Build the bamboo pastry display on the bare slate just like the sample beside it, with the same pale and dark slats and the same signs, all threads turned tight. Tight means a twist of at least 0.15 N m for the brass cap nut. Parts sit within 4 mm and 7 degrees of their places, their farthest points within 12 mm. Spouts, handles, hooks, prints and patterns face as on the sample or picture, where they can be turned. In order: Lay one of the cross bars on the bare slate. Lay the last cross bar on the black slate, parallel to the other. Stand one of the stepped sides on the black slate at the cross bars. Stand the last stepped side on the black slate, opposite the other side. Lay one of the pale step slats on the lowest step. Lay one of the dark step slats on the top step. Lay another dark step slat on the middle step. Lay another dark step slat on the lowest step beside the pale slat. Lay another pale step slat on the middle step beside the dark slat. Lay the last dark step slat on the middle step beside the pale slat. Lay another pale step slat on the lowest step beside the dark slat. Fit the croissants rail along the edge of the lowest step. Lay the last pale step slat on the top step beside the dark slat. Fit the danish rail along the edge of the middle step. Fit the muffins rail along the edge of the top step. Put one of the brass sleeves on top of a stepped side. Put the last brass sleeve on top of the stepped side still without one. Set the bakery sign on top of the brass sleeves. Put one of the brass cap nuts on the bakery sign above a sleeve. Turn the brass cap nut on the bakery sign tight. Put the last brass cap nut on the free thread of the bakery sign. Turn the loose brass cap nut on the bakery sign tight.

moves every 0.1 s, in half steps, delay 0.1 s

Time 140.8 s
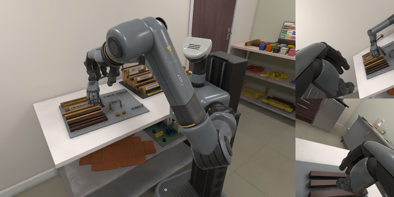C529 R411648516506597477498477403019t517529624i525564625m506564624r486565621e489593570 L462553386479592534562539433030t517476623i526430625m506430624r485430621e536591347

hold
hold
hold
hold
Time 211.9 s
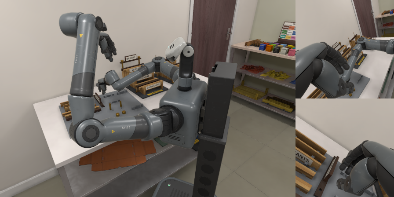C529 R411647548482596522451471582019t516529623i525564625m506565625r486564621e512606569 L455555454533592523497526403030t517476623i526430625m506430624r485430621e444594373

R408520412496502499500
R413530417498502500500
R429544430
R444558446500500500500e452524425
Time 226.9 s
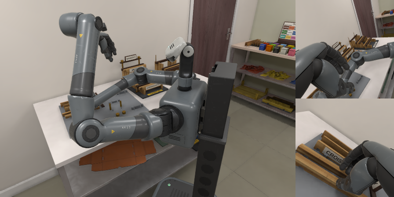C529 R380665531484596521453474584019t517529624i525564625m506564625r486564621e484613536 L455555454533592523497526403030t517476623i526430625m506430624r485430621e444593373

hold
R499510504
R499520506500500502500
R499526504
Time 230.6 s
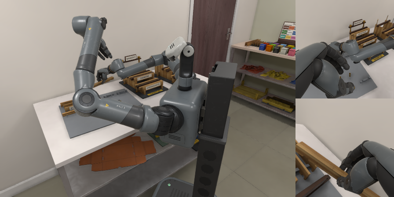C529 R408638577471594515423467555012t517533623i525561624m506561625r486560621e531597576 L443567500551585514542490410030t517476623i526430625m506430624r485430621e437584402

hold
hold
hold
hold
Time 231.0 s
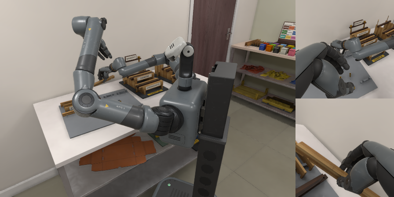C529 R409638579470594514422467554012t517533623i525561624m506561625r486560621e533597576 L442567499551585515542490410030t517476623i526430625m506430624r485430621e437584402

B500500493
B500500482
B500500468
R505500505 L503500505 B500500456
B500500446
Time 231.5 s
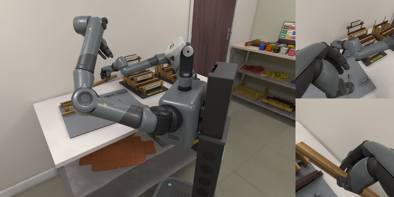C529 R415638585471594516425467557012t517533623i525561624m506561625r486560621e539597577 L444567504552585513538490408030t517476623i526430625m506430624r485430621e435584407

R504500503 B500500437
R502500500 L502498500 B500500430
L502498500 B500500425
R502498500 B500500423
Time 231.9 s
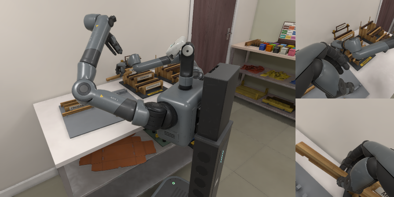C529 R442638607474594521436468570012t517533623i525561624m506561625r486560621e562597576 L456567522553585503521490403030t517476623i526430625m506430624r485430621e430584428

B500500423
B500500423
R500498498 B500500426
B500500433
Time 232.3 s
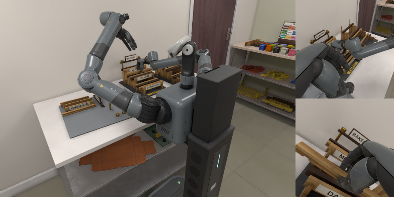C529 R482638627480594526454468583012t517533623i525561624m506561625r486560621e591597570 L476567541552585491498490401030t517476623i526430625m506430624r485430621e428584456

B500500441
B500500451
R496498497 L496500497 B500500461
B500500474
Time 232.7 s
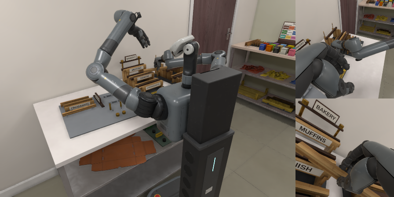C529 R516638636485594529470468590012t517533623i525561624m506561625r486560621e613597560 L494567553550585481480490402030t517476623i526430625m506430624r485430621e432584477

R494500499 B500500486
R494500499 L496500497
hold
hold
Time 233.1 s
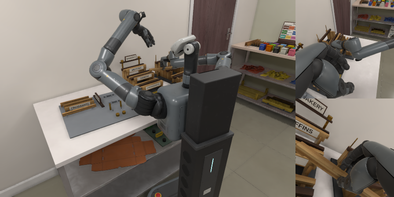C529 R525638637486594530474468591012t517533623i525561624m506561625r486560621e618597556 L499567555548585479475490404030t517476623i526430625m506430624r485430621e433584483

hold
hold
R523504507500494500500
R550508516502488500500
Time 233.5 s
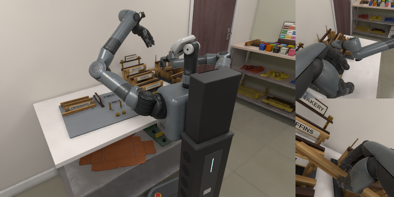C529 R524638637486594530474467591012t517533623i525561624m506561625r486560621e618597556 L499567555549585479475490404030t517476623i526430625m506430624r485430621e433584483

R584516527504480501500
R609522535504474501500
R623524539502470502500
R619524539502470502500
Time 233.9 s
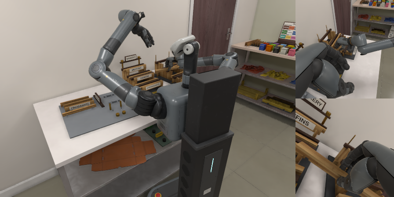C529 R540641643482594529462466586012t517533623i525561624m506561625r486560621e629597550 L499567555549585479475490404030t517476623i526430625m506430624r485430621e433584483

R601522535504476501500
R583520531504482501500
R576522528502484500500
R574530525502484500500e508528502
